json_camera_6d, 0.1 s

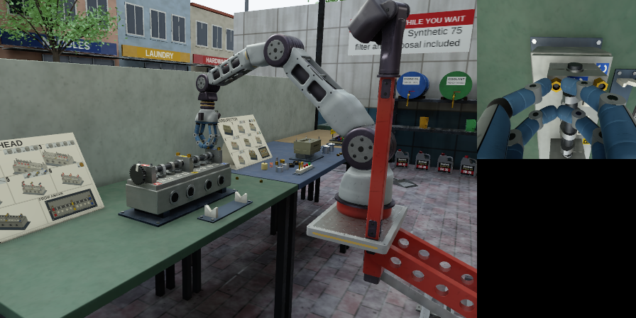R -136 -58 1482, -5 99 14, 87 11 -49, 8, tips 18 -12 147, 18 12 146, -18 7 144, -18 -6 144. Base. Camera 441, 2 -98 -20
{"arm": {"position": [-0.136, -0.058, 1.482], "rotation": [0.498, -0.095, 0.862, 0.866, 0.110, -0.488], "gripper": 0.008, "thumb": [0.018, -0.012, 0.147], "index": [0.018, 0.012, 0.146], "middle": [-0.018, 0.007, 0.144], "ring": [-0.018, -0.006, 0.144]}, "base": [0.000, 0.000, 0.000]}

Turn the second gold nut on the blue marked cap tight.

{"arm": {"position": [-0.134, -0.059, 1.481], "rotation": [0.400, -0.107, 0.910, 0.916, 0.091, -0.391], "gripper": 0.000, "thumb": [0.019, -0.005, 0.144], "index": [0.018, 0.004, 0.143], "middle": [-0.018, 0.004, 0.143], "ring": [-0.018, -0.003, 0.143]}, "base": [0.000, 0.000, 0.000]}
